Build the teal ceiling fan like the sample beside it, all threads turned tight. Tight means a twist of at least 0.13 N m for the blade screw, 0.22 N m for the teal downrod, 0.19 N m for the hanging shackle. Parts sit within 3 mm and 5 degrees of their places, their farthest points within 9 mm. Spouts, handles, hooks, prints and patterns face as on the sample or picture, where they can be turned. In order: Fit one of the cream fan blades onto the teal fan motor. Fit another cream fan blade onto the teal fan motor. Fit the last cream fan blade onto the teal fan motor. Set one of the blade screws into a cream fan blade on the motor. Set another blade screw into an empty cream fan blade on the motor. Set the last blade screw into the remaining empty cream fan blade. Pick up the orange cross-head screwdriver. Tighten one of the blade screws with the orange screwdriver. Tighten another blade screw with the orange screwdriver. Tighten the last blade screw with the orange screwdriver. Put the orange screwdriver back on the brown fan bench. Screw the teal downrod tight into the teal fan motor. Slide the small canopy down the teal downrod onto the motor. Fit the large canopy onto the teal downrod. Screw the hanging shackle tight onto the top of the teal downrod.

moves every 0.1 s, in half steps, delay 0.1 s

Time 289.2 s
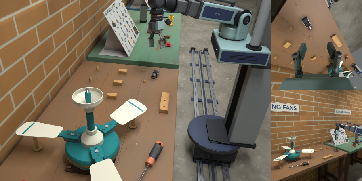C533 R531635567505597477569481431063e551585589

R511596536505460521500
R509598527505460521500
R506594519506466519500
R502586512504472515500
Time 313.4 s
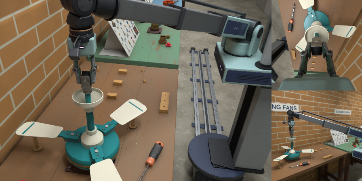C533 R464597412500600500400500507030e482547428

R500502500500580500500
R500500500500546500500
R500500500500522500500
hold
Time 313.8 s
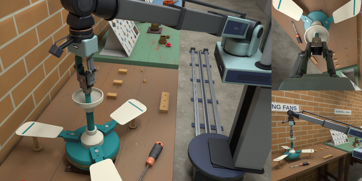C533 R464597412500600500418500557030e482547428

hold
hold
R500500500500500500525
hold
hold
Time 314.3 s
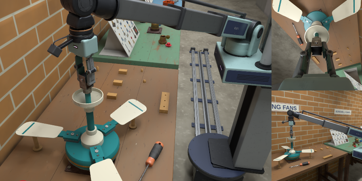C533 R464597412500600500420500559030e482547428

hold
hold
hold
R500500500500498500500
R500500500500482500500
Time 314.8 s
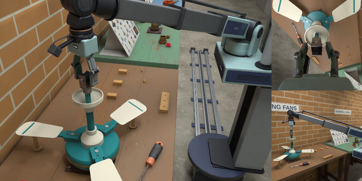C533 R464597412500600500420500559055e482547428

R500500500500460500500
R500500500500426500500
R500500500500396500500
R500500500500376500500
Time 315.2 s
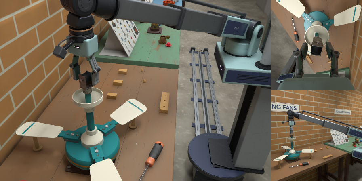C533 R464597412500600500406500535055e482547428

R500500500500368500500
R500500500500366500500
R500500500500364500500
R500500500500364500500
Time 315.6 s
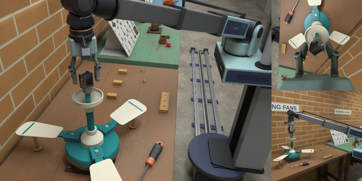C533 R464597412500600500408500460055e482547428

R500500500500364500500
R500500500500366500500
R500500500500366500500
R500500500500364500500
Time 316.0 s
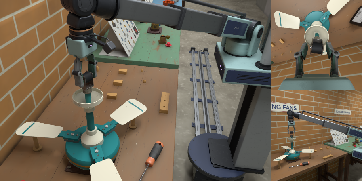C533 R464597412500600500465500406055e482547428

R500500500500364500500
R500502500500364500500
R500502500500364500500
R500500500500364500500
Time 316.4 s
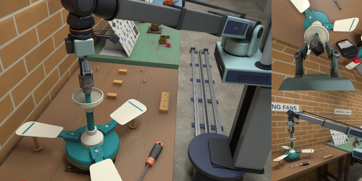C533 R464597412500600500543500410055e482547428

R500500500500364500500
R500500502500366500500
R500500500500366500500
R500500500500366500500
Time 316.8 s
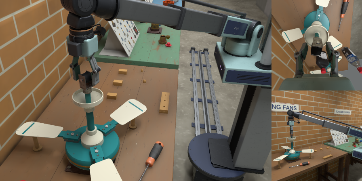C533 R464597412500600500595500468055e482547428

R500500500500364500500
R500500500500364500500
R500500500500368500500
R500500500500392500500
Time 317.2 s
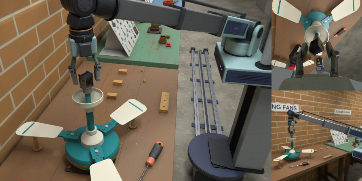C533 R464597412500600500589500545055e482547428

R500500500500420500500
R500500500500454500500
R500500500500478500500
hold
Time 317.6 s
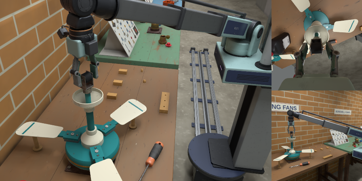C533 R464597412500600500561500579055e482547428

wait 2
R500500500500500500460
R500500500500500500460
R500500500500500500460
R500500500500500500460
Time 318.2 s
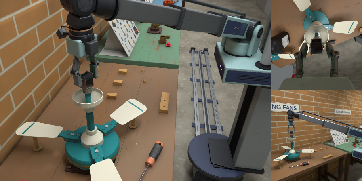C533 R464597412500600500559500580052e482547428

R500500500500500500490
R500500500500500500490
R500500500500504500490
R500500500500518500500
R500500500500540500500
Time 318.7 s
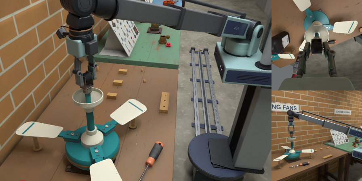C533 R464597412500600500560500580039e482547428

R500500500500574500500
R500500500500604500500
R500500500500624500500
R500500500500632500500
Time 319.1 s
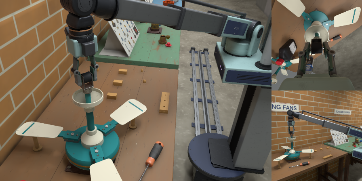C533 R464597412500600500585500553039e482547428

R500500500500634500500
R500500500500636500500
R500500500500636500500
R500500500500636500500
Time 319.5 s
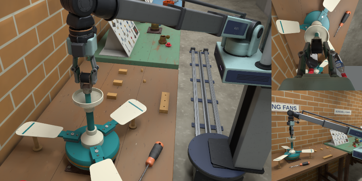C533 R464597412500600500598500478039e482547428

R500500500500636500500
R500500500500636500500
R500500500500636500500
R500500500500636500500
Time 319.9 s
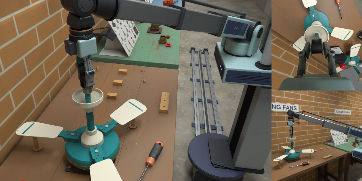C533 R464597412500600500552500415039e482547428

R500500500500636500500
R500500500500636500500
R500500502500636498500
R500500502500634498500
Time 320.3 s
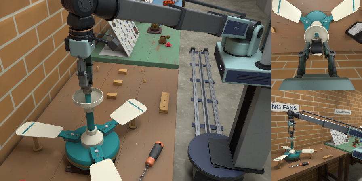C533 R464597412500600500475500403039e482547428

R500500502500634500500
R500500500500636500500
R500500500500636500500
R500500500500636498500
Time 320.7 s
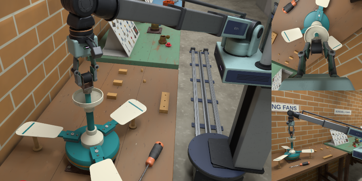C533 R464597412500600500414500450039e482547428

R500500500500636500500
R500500502500632500500
R500500502500610500500
R500500502500580500500
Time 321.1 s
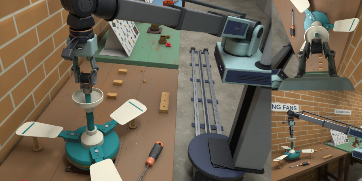C533 R464598412500600500404500527039e482547428

R500500500500546500500
hold
hold
hold
